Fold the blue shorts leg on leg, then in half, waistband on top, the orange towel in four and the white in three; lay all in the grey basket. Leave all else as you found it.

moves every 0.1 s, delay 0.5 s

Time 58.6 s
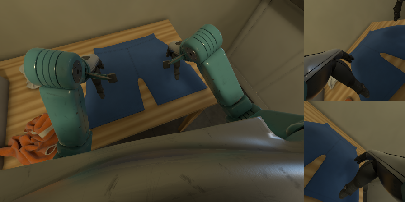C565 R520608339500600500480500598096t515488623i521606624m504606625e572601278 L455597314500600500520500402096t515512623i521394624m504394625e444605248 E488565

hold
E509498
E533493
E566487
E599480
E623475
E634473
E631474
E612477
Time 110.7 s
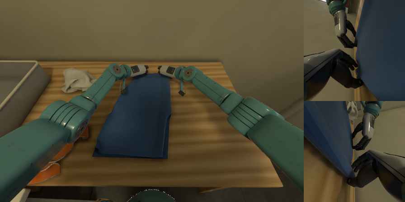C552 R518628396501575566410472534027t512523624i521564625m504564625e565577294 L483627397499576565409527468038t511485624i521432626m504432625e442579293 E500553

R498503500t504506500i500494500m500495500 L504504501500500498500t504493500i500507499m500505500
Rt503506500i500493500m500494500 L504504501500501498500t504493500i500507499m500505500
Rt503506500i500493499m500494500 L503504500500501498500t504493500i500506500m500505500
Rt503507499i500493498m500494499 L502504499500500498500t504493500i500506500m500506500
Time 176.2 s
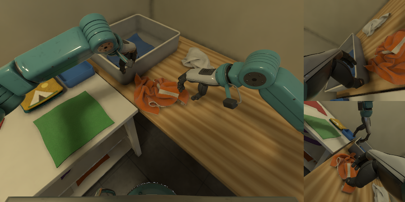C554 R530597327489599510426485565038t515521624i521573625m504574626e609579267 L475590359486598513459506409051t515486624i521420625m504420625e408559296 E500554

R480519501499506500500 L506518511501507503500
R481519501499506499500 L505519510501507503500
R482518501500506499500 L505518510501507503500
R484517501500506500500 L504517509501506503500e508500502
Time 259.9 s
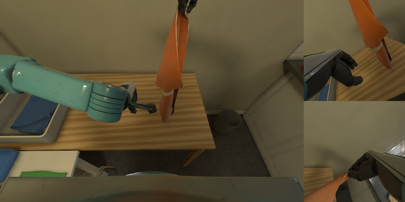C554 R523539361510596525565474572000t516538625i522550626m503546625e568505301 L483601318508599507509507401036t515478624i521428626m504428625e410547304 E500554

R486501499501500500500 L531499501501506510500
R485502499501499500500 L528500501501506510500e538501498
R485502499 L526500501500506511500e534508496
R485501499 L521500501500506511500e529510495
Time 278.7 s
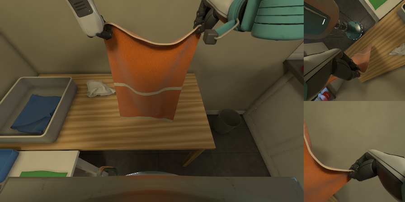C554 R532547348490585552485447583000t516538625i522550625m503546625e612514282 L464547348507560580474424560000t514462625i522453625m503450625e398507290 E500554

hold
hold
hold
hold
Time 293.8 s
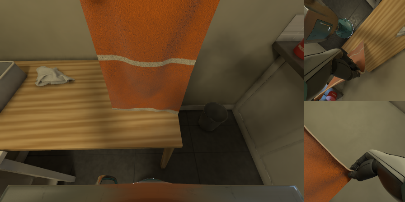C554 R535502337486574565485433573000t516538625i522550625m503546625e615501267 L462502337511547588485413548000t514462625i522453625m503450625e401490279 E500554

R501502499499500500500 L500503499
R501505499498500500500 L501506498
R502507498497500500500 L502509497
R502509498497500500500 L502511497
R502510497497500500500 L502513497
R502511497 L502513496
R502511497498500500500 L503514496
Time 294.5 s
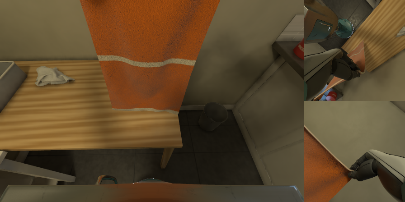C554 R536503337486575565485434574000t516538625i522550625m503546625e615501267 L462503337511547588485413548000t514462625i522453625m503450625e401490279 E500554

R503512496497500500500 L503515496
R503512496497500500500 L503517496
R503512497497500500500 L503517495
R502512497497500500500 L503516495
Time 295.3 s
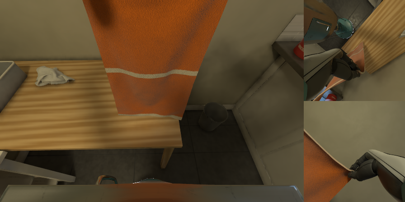C554 R537512334486580559485440578000t516538625i522550625m503546625e617504266 L464515334511546588485413548000t514462625i522453625m503450625e398494280 E500554

R502508498497500500500 L502511497e499501498
R501506499497500500500e501500497 L502508498
R501505499 L501506498
R501502499499500500500 L501503499
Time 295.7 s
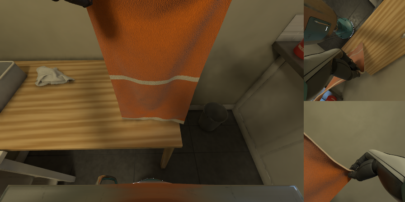C554 R539517333486582555485443581000t516538625i522550625m503546625e619506266 L465521332511546588485413548000t514462625i522453625m503450625e396496280 E500554

L500502500
hold
hold
hold
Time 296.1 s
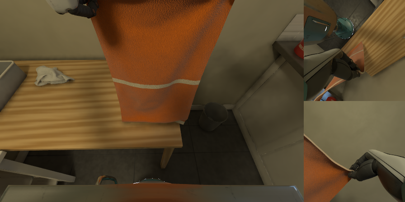C554 R539520332486584552485446583000t516538625i522550625m503546625e619506265 L466524330511546588485413548000t514462625i522453625m503450625e396496280 E500554

hold
hold
hold
hold
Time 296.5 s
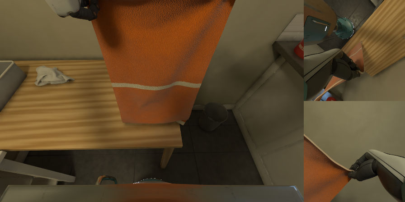C554 R539520332486585551485447583000t516538625i522550625m503546625e619506265 L466525330511547588485413548000t514462625i522453625m503450625e396497280 E500554

hold
hold
hold
hold
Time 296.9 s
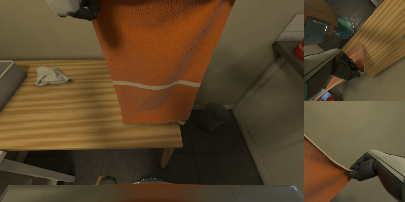C554 R539520332486585551485447583000t516538625i522550625m503546625e619506265 L466525330511547588485413548000t514462625i522453625m503450625e396497280 E500554

hold
hold
hold
hold
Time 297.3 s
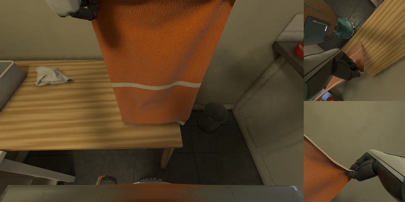C554 R539520332486585551485447583000t516538625i522550625m503546625e619506265 L466525330511547588485413548000t514462625i522453625m503450625e396497280 E500554

hold
hold
hold
hold
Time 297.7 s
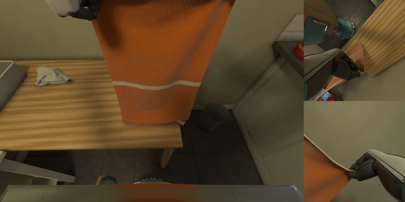C554 R539520332486585551485447583000t516538625i522550625m503546625e619506265 L466525330511547588485413548000t514462625i522453625m503450625e396497280 E500554

hold
hold
hold
hold
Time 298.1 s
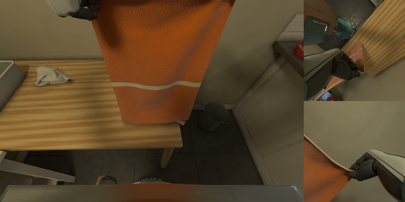C554 R539520332486585551485447583000t516538625i522550625m503546625e619506265 L466525330511547588485413548000t514462625i522453625m503450625e396497280 E500554

hold
hold
hold
hold
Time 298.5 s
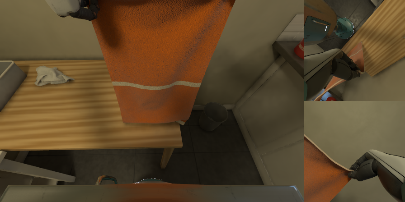C554 R539520332486585551485447583000t516538625i522550625m503546625e619506265 L466525330511547588485413548000t514462625i522453625m503450625e396497280 E500554

hold
hold
hold
R500496498 L501496498
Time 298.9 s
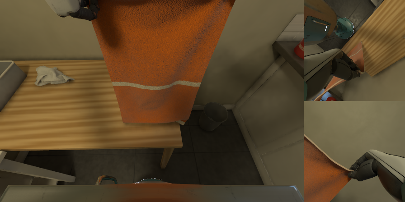C554 R539520332486585551485447583000t516538625i522550625m503546625e619506265 L466525330511547588485413548000t514462625i522453625m503450625e396497280 E500554

R501492497 L502492497
R502489496 L502489496
R503489496 L502489496
R503489496 L502489496
R502489496 L503489497
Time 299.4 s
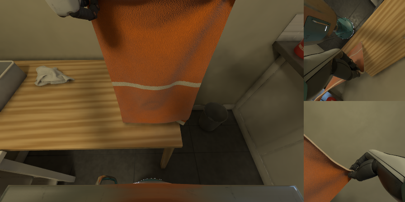C554 R539520332486585551485447583000t516538625i522550625m503546625e619506265 L466525330511547588485413548000t514462625i522453625m503450625e396497280 E500554

R502490497 L502490497
R502491498 L502491497
R502493499 L502493498
R501496499 L501496500
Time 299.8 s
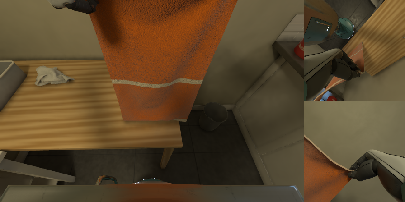C554 R540516330486585551485447583000t516538625i522550625m503546625e620505264 L467521329511547588485413548000t514462625i522453625m503450625e397495280 E500554

R500499503 L500499503
R500502508 L500502508
R500505514 L500505514
R500508518 L499507519
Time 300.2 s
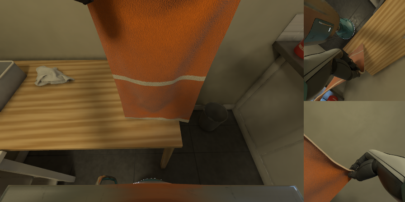C554 R541512329486585551485447583000t516538625i522550625m503546625e620504262 L468517328511547588485413548000t514462625i522453625m503450625e398493279 E500554

R500509520 L499508520e503504506
R500509520 L500509520e503503505
R499510519 L500510519
R500511519 L500512518
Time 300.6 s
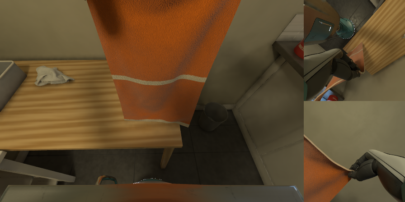C554 R541511331486585551485447583000t516538625i522550625m503546625e619505264 L468517330511547588485413548000t514462625i522453625m503450625e399494281 E500554

R500513519e497503507 L499514519
R500515520e497503507 L499515520
R499516519 L500516519
R500517519 L500516518
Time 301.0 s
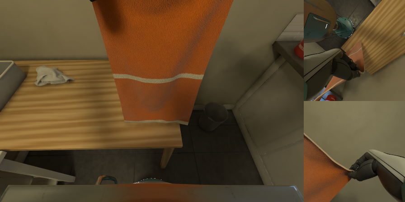C554 R541515339486585551485447583000t516538625i522550625m503546625e618506267 L468520338511547588485413548000t514462625i522453625m503450625e401495283 E500554

R500516518 L500516518
R500514516 L500515516
R500512512 L500512513
R500510509 L499509509
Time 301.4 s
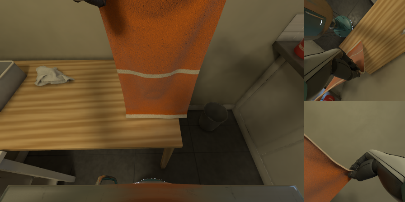C554 R541520346486585551485447583000t516538625i522550625m503546625e617508270 L468525345511547588485413548000t514462625i522453625m503450625e401498286 E500554

R500505505 L499505505
hold
hold
hold
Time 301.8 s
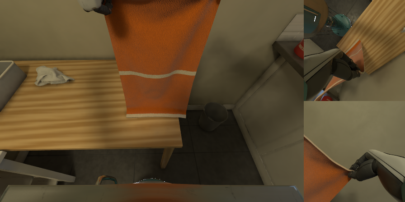C554 R541527354486585551485447583000t516538625i522550625m503546625e616510274 L468532353511547588485413548000t514462625i522453625m503450625e403502289 E500554

R500500500
hold
hold
hold
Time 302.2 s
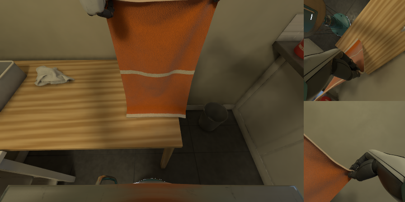C554 R541530356486585551485447583000t516538625i522550625m503546625e615512275 L468535355511547588485413548000t514462625i522453625m503450625e403504290 E500554

hold
hold
hold
hold
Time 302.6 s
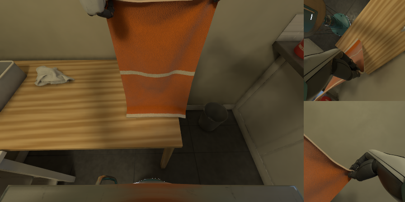C554 R541530357486585551485447583000t516538625i522550625m503546625e615512275 L468535355511547588485413548000t514462625i522453625m503450625e403504290 E500554

hold
hold
hold
hold
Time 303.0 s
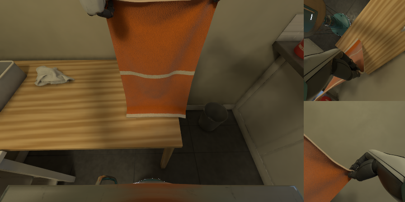C554 R541530357486585551485447583000t516538625i522550625m503546625e615512275 L468535355511547588485413548000t514462625i522453625m503450625e403504290 E500554

hold
hold
hold
hold
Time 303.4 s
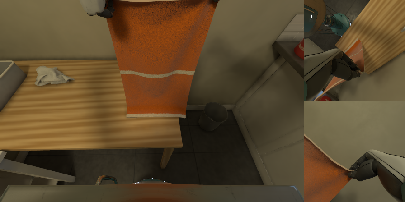C554 R541530357486585551485447583000t516538625i522550625m503546625e615512275 L468535355511547588485413548000t514462625i522453625m503450625e403504290 E500554

hold
hold
hold
hold
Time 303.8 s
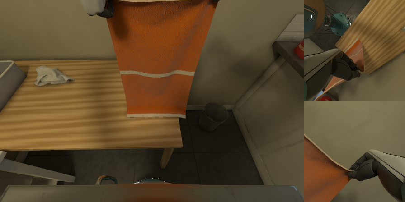C554 R541530357486585551485447583000t516538625i522550625m503546625e615512275 L468535355511547588485413548000t514462625i522453625m503450625e403504290 E500554

hold
hold
hold
hold
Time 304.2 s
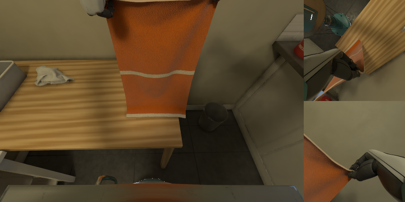C554 R541530357486585551485447583000t516538625i522550625m503546625e615512275 L468535355511547588485413548000t514462625i522453625m503450625e403504290 E500554

R500504504501500500500 L500504504501500500500
R500509509502500500500 L500509509503500500500
R500513512503500500500 L500514513503500500500
R499515514504500500500 L500515514503500500500
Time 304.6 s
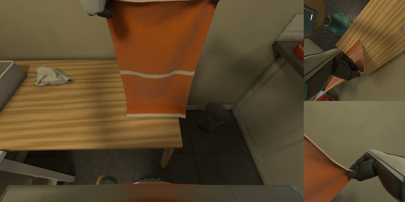C554 R541530357486585551485447583000t516538625i522550625m503546625e615512275 L468535355511547588485413548000t514462625i522453625m503450625e403504290 E500554

R499517516504500500500 L500517516503500500500e502506504
R500519518504500500500 L499519518504500500500
R500520520503500500500e496510509 L499520520
R500522521503500500500e495511510 L500522521503500501500
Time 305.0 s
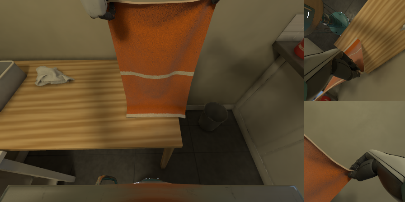C554 R541532359486584553485445582000t516538625i522550625m503546625e615513276 L468537358511544589485412546000t514462625i522453625m503450625e403505291 E500554

R500523522504500500500e494513511 L500523522504500501500
R500525523504500500500 L499525523504500500500
R500526525504499500500 L499525524503500500500
R500526525503500500500 L499526525503500500500
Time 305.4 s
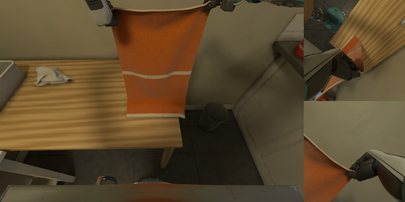C554 R541539366486581557485441579000t516538625i522550625m503546625e614517280 L467544365511540591485410542000t514462625i522453625m503450625e404508293 E500554

R500526525503500500500 L500526526503500500500
R499526525504500500500 L500526526503500500500
R499527526504500500500 L500527526504501500500
R500527526504500500500e486520512 L499527525504500500500
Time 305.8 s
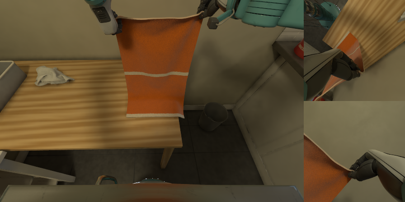C554 R541549376486578561485437576000t516538625i522550625m503546625e611523284 L467554375511536593485408538000t514462625i522453625m503450625e406513297 E500554

R500526525504500500500 L499526525503500500500
R500525524504500501500 L500525525503500500500
R500525524504500501500 L500525524503500500500
R500524524504500500500 L500524523504500500500
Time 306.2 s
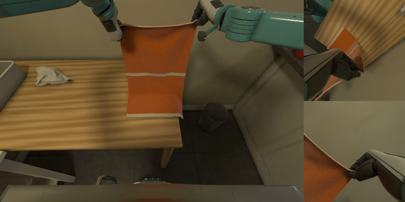C554 R541561387486575565485434573000t516538625i522550625m503546625e607532290 L467565386511533594486407534000t514462625i522453625m503450625e410521301 E500554

R499522522504500500500 L499523522504500500500
R499521520503500500500 L499522521503500500500
R500520519503500500500 L500520519503500500500
R501518518504500500500e479521505 L500518517503500500500
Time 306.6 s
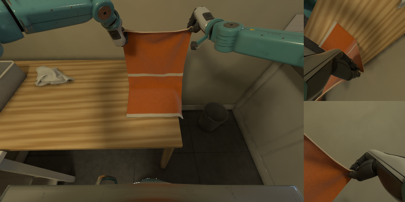C554 R541572398485571569485430570000t516538625i522550625m503546625e601541295 L467577397511528595486406530000t514462625i522453625m503450625e416529304 E500554

R500516515504500500500e480520504 L500516515503500500500
R499514513504500500500e480520502 L500514514504500500500
R500511511504501500500e481519501 L500512512504500500500
R501510509504501500500e483516500 L500510509503500500500
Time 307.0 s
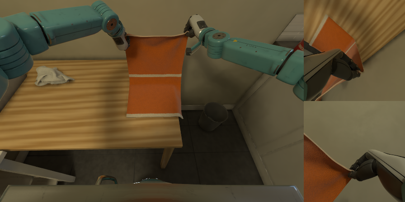C554 R540581407485568572484427566000t516538625i522550625m503546625e593551298 L467586406511524596486404525000t514462625i522453625m503450625e424537307 E500554

R500506504e490509500 L500506505
R500503501
hold
hold
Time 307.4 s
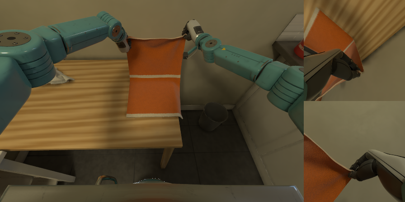C554 R540587414485564575485423562000t516538625i522550625m503546625e584560299 L467592413511519597486403521000t514462625i522453625m503450625e432544308 E500554

hold
hold
hold
hold
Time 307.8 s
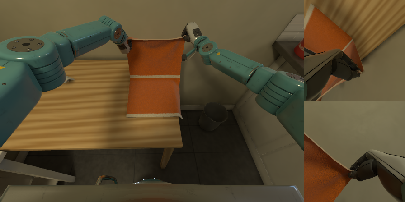C554 R540589416486562577485422560000t516538625i522550625m503546625e580564300 L467594415511517598486403519000t514462625i522453625m503450625e437547307 E500554

hold
hold
hold
hold
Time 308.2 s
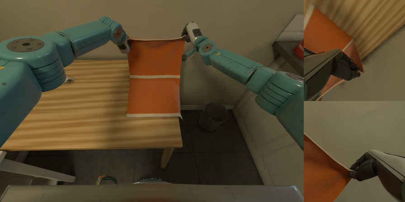C554 R540589416486562577485422560000t516538625i522550625m503546625e580564299 L467595415511517598486403519000t514462625i522453625m503450625e437547307 E500554

hold
hold
hold
hold
hold
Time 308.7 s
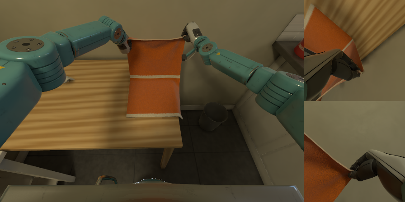C554 R540589416486562577485422560000t516538625i522550625m503546625e580564300 L467594415511517598486403519000t514462625i522453625m503450625e437547307 E500554

hold
R500500499 L500500499
R500502495499500500500 L500502495498500500500
R500505490498500500500 L500505491496500500500
R500508486497500500500 L500508487495500500500
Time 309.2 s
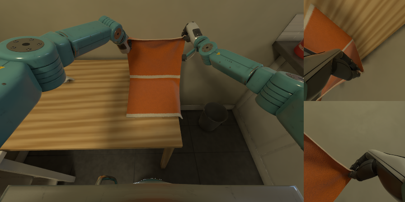C554 R540589416486562577485422560000t516538625i522550625m503546625e580564300 L467594415511517598486403519000t514462625i522453625m503450625e437547307 E500554

R500511483497500500500 L500509485495500500500
R501512481497500500500 L500511482495500500500e484494500
R501514479497499500500 L500512481494500500500
R500515477497499500500 L500514480494500500500
